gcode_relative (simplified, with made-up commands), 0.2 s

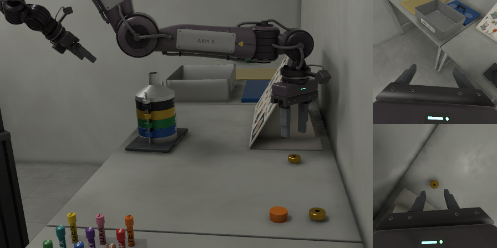R 445 -545 85, -1 1 -100, -99 16 1, 46. L 375 256 212, 70 -12 -70, -17 -99 0, 95. Base. Camera -447 -1127 438, 65 70 -30, 72 -69 -5

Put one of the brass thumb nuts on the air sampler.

T1 G91 G1 X-0.4 Y0.2 Z-27.2
